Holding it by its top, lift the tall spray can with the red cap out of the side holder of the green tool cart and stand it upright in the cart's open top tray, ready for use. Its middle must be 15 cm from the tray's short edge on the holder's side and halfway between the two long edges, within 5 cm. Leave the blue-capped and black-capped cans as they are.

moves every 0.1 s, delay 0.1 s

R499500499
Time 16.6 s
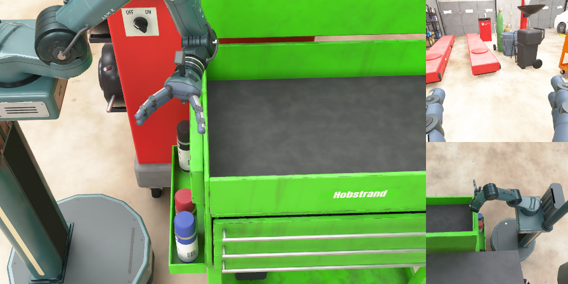C550 R481670404478508403403500523106t500437622i510562623m490562623e469613453

R499502499
R499509499e500510500
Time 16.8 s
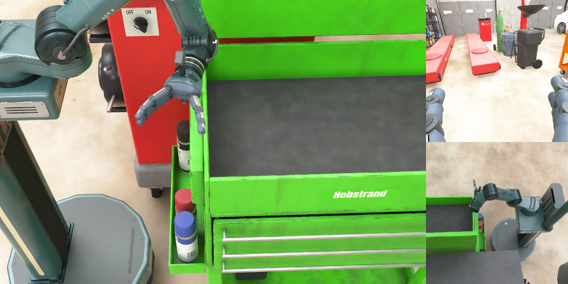C550 R481670404478508403403500522106t500437622i510562623m490562623e470614453

R499518499e500518500
R499523499e501523500
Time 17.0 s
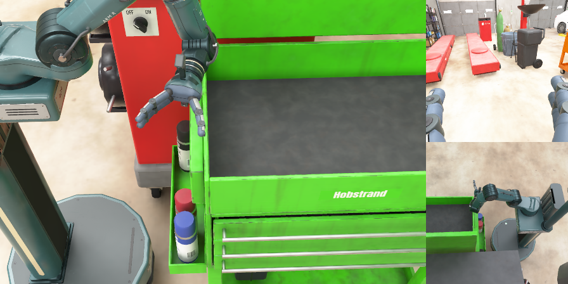C550 R481673404478508403403500523106t500437622i510562623m490562623e470615453

R499524499e502523500
R498522499e502522500
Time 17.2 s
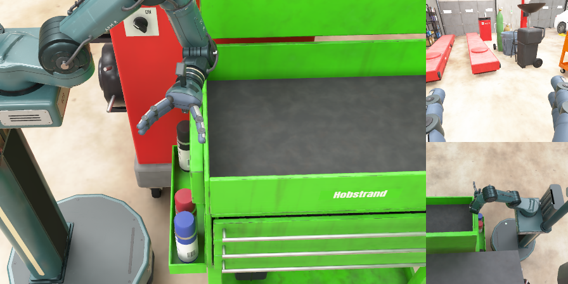C550 R481680404478508403403500523106t500437622i510562623m490562623e470623454

R498517499e500518500
R499509499e496512500
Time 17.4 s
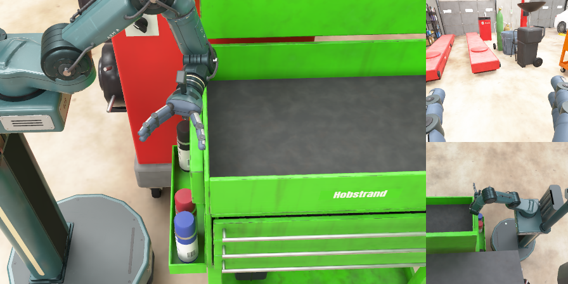C550 R481683404478508403403500523106t500437622i510562623m490562623e471625454

hold
hold
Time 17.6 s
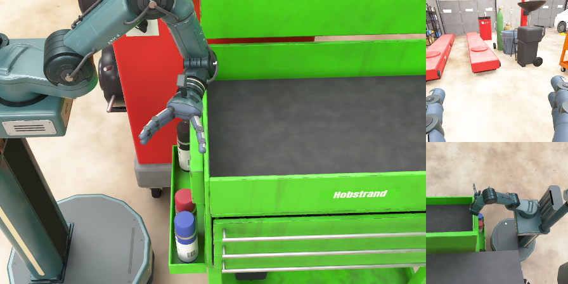C550 R481685404478508403403500522106t500437622i510562623m490562623e470628454

hold
hold
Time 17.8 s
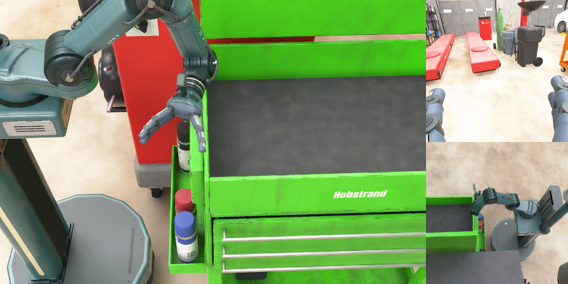C550 R481685404478508403403500522106t500437622i510562623m490562623e469628453

R498502500t500501500i500499500m500499500
R493509504503498499500t500509500i500491500m500491500
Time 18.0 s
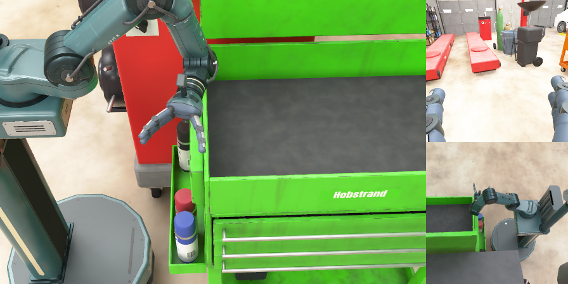C550 R481685404478508403403500523106t500437622i510562623m490562623e469628453

R488517509507496498500t500512500i500488500m500488500
R482526515510494498500t500511499i500489499m500489499
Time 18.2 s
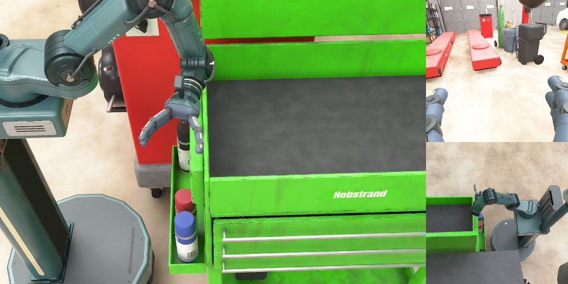C550 R479689406481513403402501519095t500444623i510554624m490554624e469628456

R477533519512493498500t500508499i500496499m500496499
R475537521513492498500t500505500i500496500m500496500
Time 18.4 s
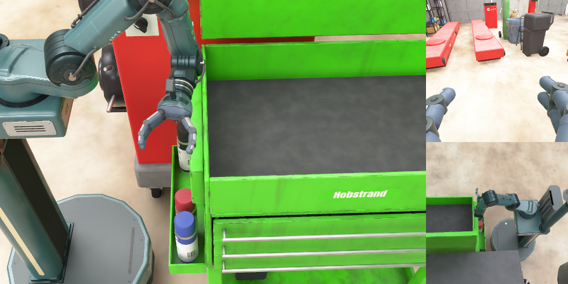C550 R474697410487522403401501514085t500450622i510549623m490549623e468628460

R475540522513491499500t500499501i500496500m500496500
R475541523512490499500t500511502i500486501m500486501
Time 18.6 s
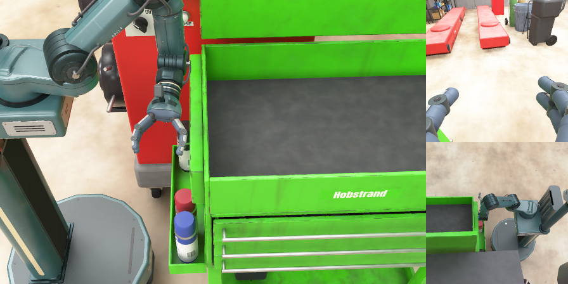C550 R470703414492529405400501508082t500452622i510548623m490548623e468629463

R477541524511490500500t500501500i500499500m500499500
R479541524509489501500t500508500i500494500m500494500
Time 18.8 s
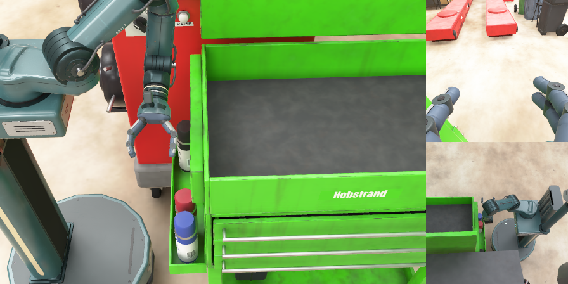C550 R465713420500537407400501500072t500455624i510542624m490542624e468633472

R481542524508488500500t500496498i500505499m500505499
R485543524507486500500t500497499
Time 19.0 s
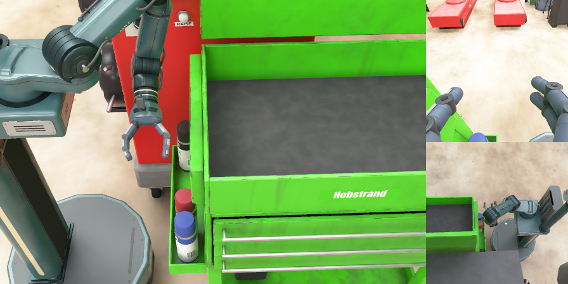C550 R461722425509542410400500491070t500457623i510542623m490542623e466641482

R488544524506485501500e469543546
R491545524505485502500i500502500m500502500
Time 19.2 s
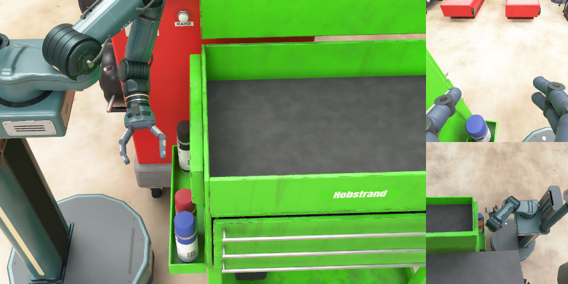C550 R458732431519546413402501479076t500454622i510545623m490545623e461650494

R495546524504484502500
R498547524504483501500
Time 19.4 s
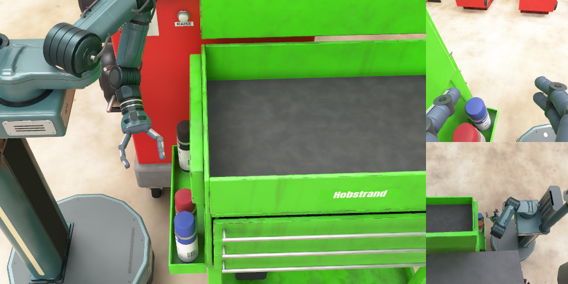C550 R456743437528548417405500468078t500453622i510546623m490546623e453661503

R500547523504482501500
R502546522504482502500
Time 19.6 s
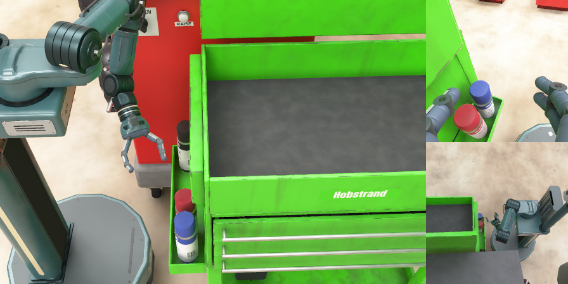C550 R456753442539550423411500455078t500453622i510546623m490546623e444671510

R504546522504483503500
R505543520504484503500
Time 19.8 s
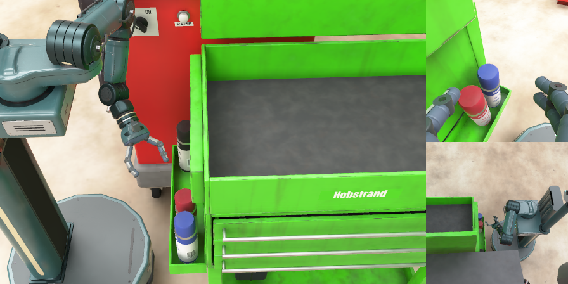C550 R457766449550553432419500441079t500453622i510546623m490546623e433685512

R505538518504485503500
R503528513503489502500
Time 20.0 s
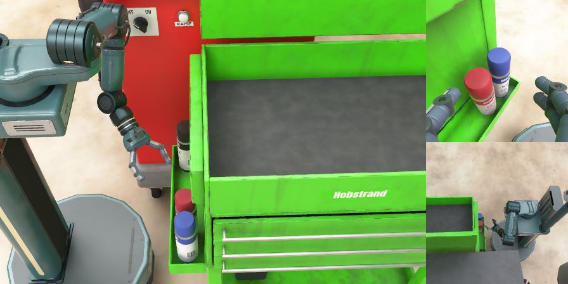C550 R459773452555555437425500434079t500453622i510546623m490546623e431688512

R502518508502493501500
R501509504501496501500
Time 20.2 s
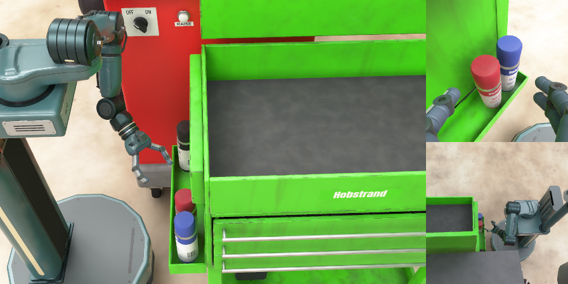C550 R459780455560557443431500428079t500453622i510546623m490546623e427695510

hold
hold
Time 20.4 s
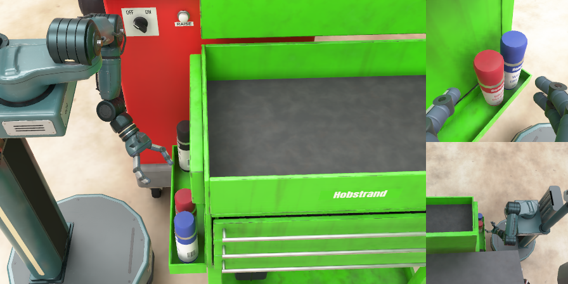C550 R460780456560557444432500427079t500453622i510546623m490546623e427695510

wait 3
R499499498
hold
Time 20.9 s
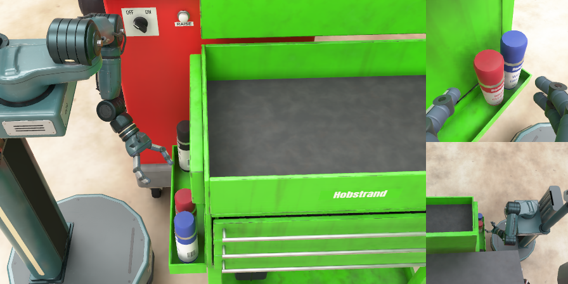C550 R460780456560557444432500427079t500453622i510546623m490546623e427695510

hold
hold
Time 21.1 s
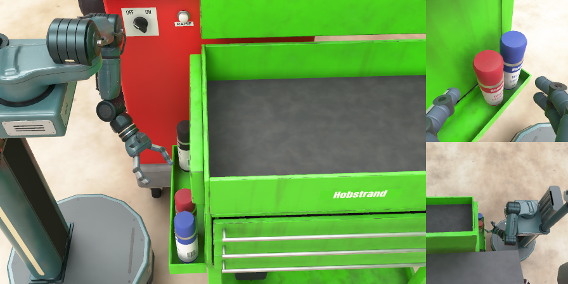C550 R459780456560557444432500427079t500453622i510546623m490546623e427695510

R506507496
R513514493
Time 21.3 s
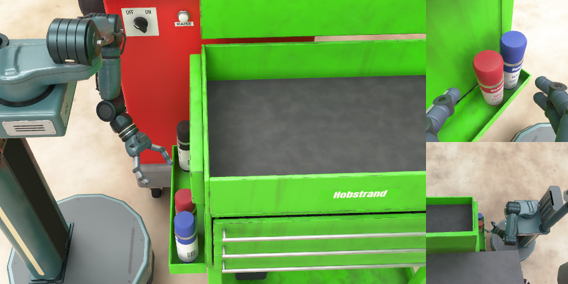C550 R460781455560557444432500427079t500453622i510546623m490546623e429696508

R519521491
R522525489501499500500
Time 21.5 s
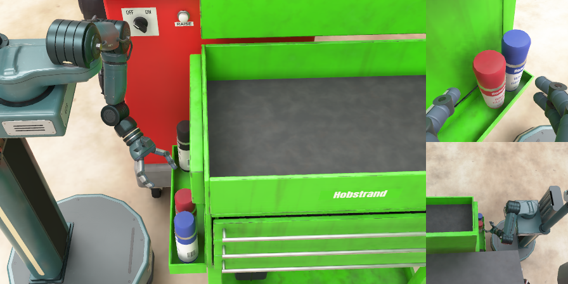C550 R463784454560557444432500427079t500453622i510546623m490546623e432697506

R522524487
R520522486
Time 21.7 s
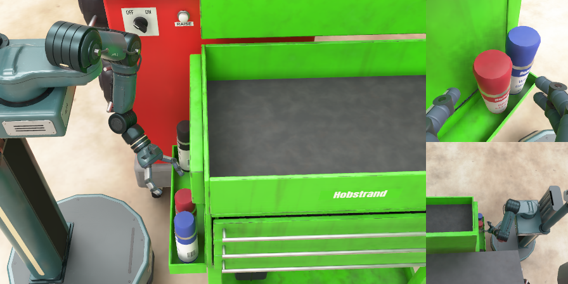C550 R469790451560558444432500427079t500453622i510546623m490546623e438701499

R516520486
R514517487
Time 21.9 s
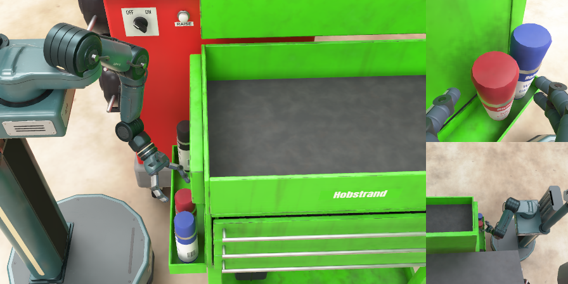C550 R474796448560557444432500427079t500453622i510546623m490546623e445707487

R511513488
R508510490
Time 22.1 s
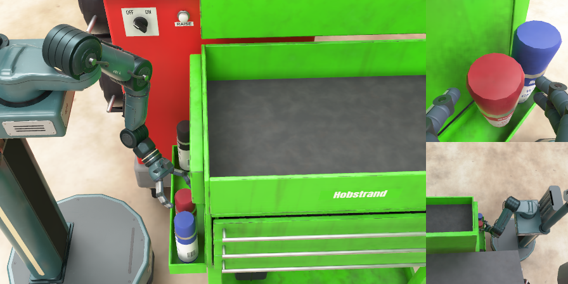C550 R477799445560557444432500427079t500453622i510546623m490546623e446710482

R504506495
hold
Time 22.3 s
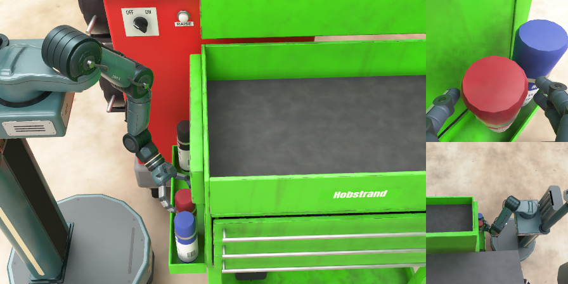C550 R478801444560557444432500427079t500453622i510546623m490546623e447710480

hold
hold
hold
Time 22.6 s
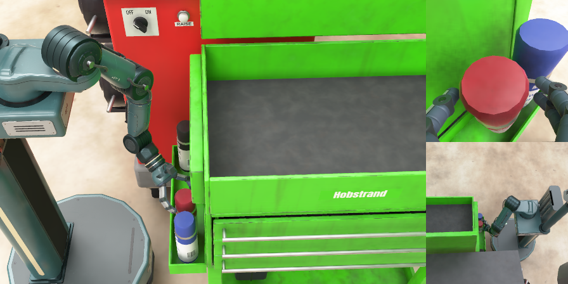C550 R478801444560558445432500426079t500453622i510546623m490546623e447711479

Rt500506500i500495500m500495500
hold
Ri500495500m500495500
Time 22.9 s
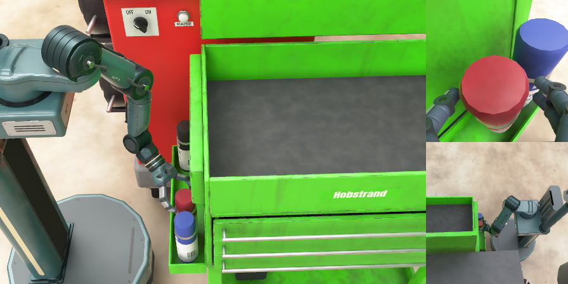C550 R478801444560558445432500426071t500457622i510543623m490543623e447711479

Ri500495500m500495500
Ri500495500m500495500
Rt500501500i500495500m500495500
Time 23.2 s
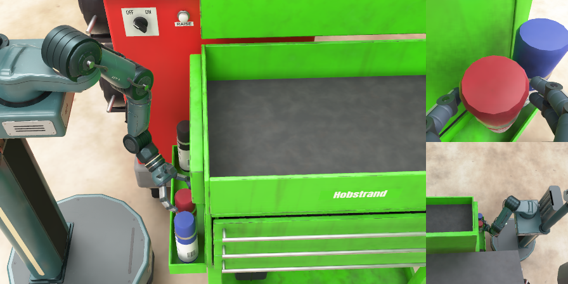C550 R478801444560558445432500426067t500459622i510541623m490541623e447711479

Rt500503500i500495500m500495500
Ri500495500m500495500
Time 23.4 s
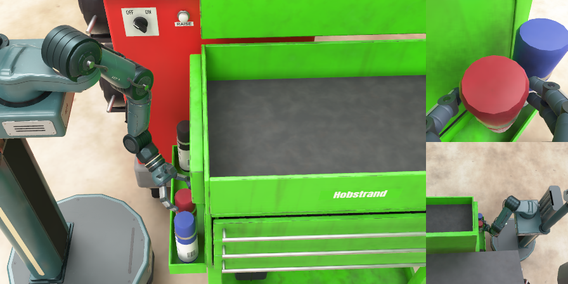C550 R478801444560558445432500426064t500459622i510538623m490538623e447711479

Rt500499500i500495500m500495500
Rt500504500i500497500m500497500
Rt500514499i500490499m500491499
Rt500524497i500484498m500484498
R499495500t500525496i500482497m500482497
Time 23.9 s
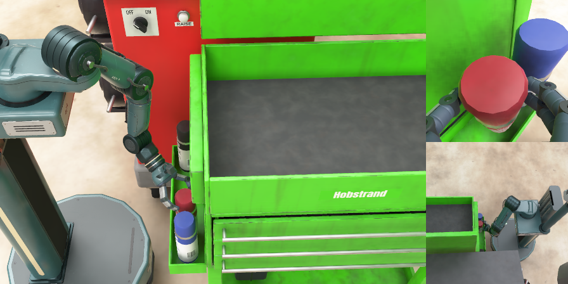C550 R478801444560558445432500426059t500461622i510535623m490534623e447711479

R498486500t500525495i500479496m500479496
R497476501
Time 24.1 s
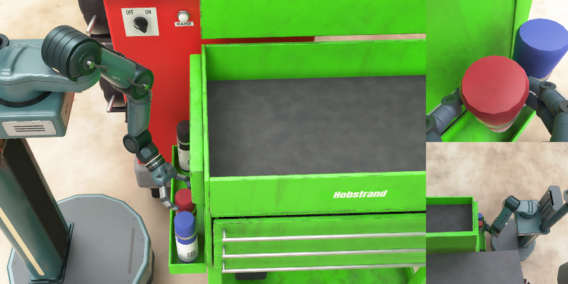C550 R478799444560558445432500426058t500462622i510534623m490534623e448709481

R495468503
R494462502
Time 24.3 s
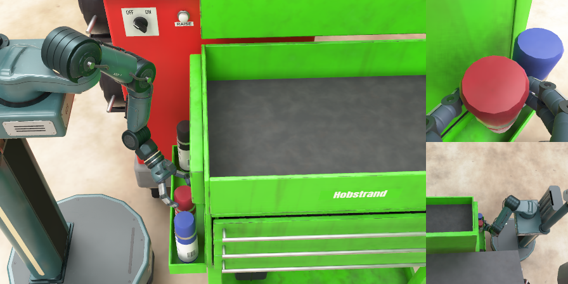C550 R477794445560558445432500426058t500462622i510534623m490534623e449703486

R494459502e501464520
R491457502
